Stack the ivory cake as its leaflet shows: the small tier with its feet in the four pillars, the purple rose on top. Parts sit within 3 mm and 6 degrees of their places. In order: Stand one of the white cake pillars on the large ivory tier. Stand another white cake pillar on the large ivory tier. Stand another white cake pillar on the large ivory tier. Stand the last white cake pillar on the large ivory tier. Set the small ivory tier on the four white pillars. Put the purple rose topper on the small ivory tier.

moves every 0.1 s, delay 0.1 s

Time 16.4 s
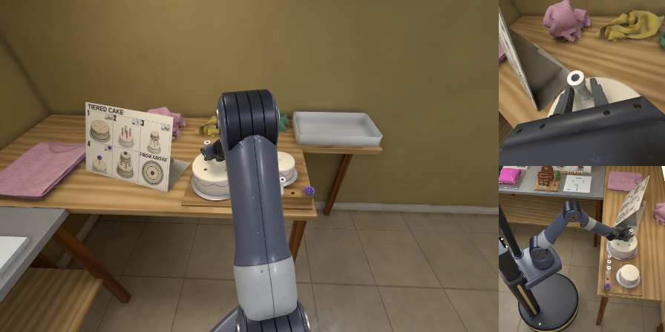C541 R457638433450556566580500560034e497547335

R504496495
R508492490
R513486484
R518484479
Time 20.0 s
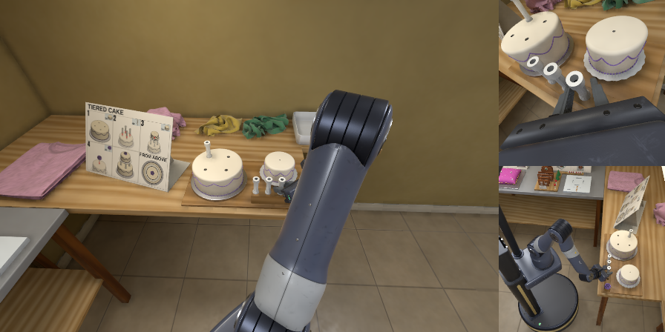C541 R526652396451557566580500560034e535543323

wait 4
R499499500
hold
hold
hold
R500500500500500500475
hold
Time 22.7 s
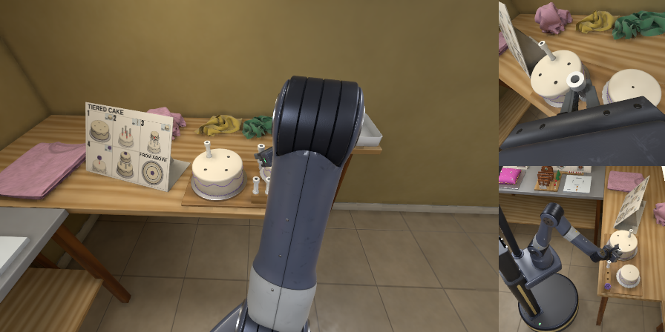C541 R505625412451557565580500560015e517534313

R457490531
R458493530
R461497528
R470503522
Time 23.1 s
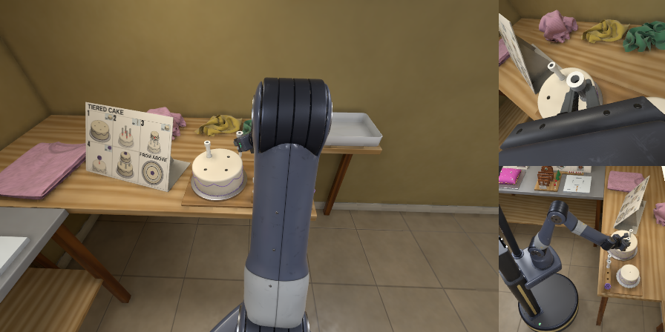C541 R486621425451557565580500560015e510536320

R480510515
R490511507
R496507503
hold
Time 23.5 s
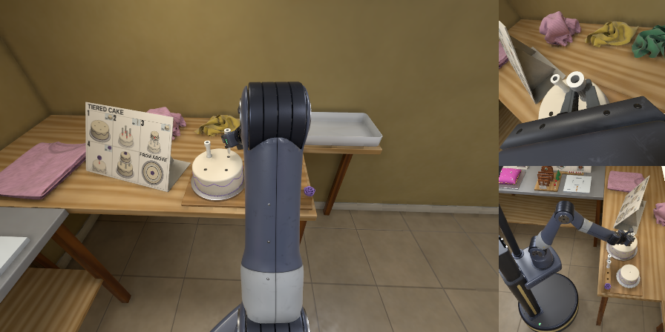C541 R477624433451557566580500560015e507540326

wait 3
R501500499
R501500498
hold
hold
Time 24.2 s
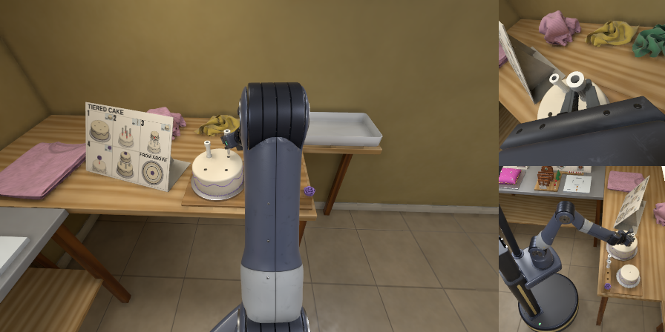C541 R476625433451557566580500560015e507540327

hold
R500504500
R499508501
R499510501499499500500
R499510500
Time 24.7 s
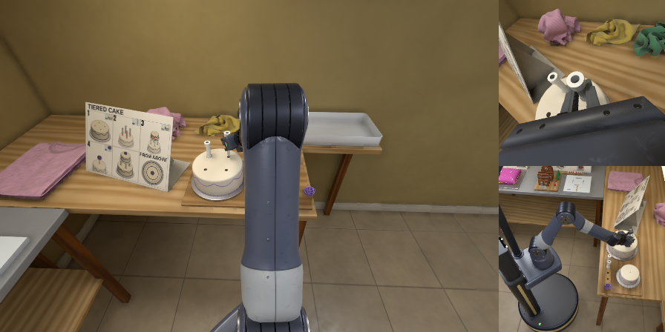C541 R476628433451557565580500560015e506541328

R500511499
R500512499
R501514499
R500516499
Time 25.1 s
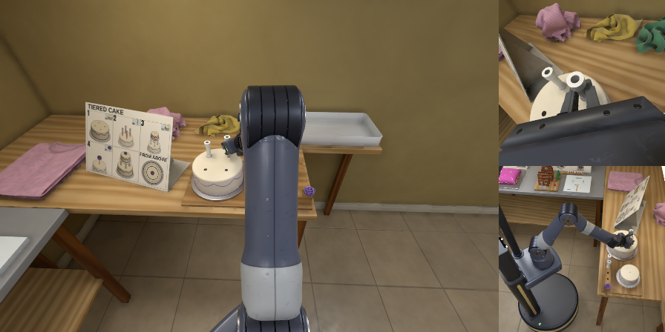C541 R476633433450558565579500561015e506543331

R500515499
R501512499
R501507499
hold
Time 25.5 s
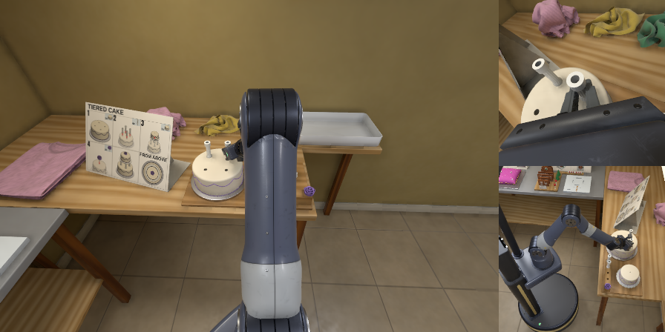C541 R476639433450558565579500561015e506546334

hold
R500501499500500500519
hold
hold
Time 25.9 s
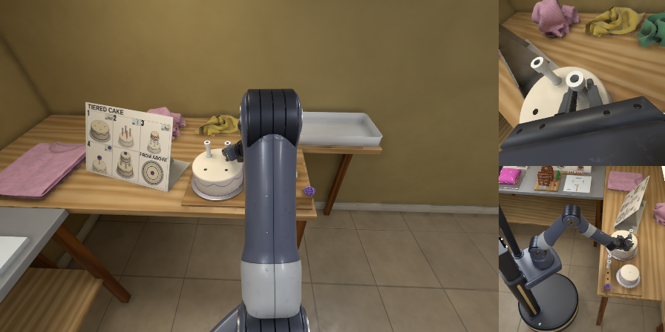C541 R476639433450557565579500561026e506546335

hold
R501498499
R504494495
R508490489
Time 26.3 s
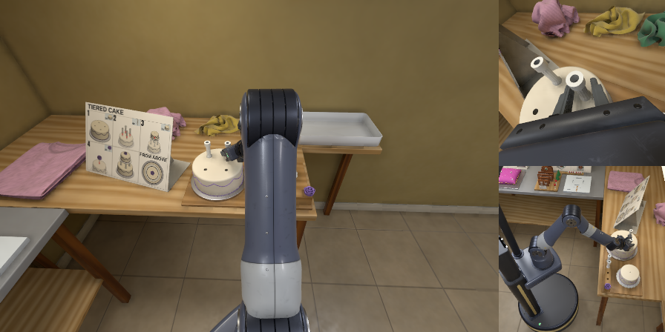C541 R476639433450558565579500561034e506546335

R514486482
R519484476
R525487470
R530492467500500499500
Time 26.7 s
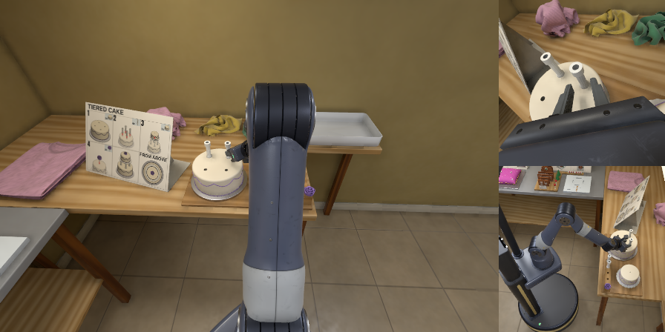C541 R483633424450557565579500561034e509541327

R535499464
R538504462499500500500
R539507462499500500500
R539508462
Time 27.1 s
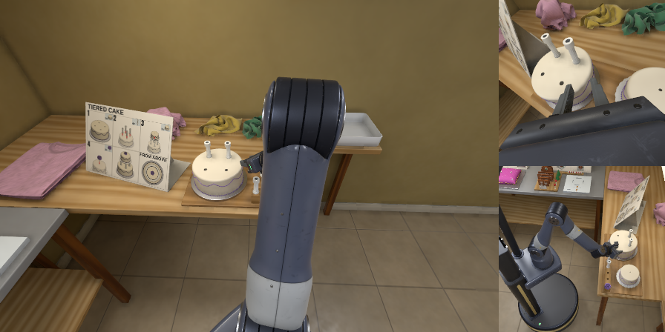C541 R498633409451558565580500561034e515535317

R539508462499500499500
R539508462
R536510465
R532513470499500500500
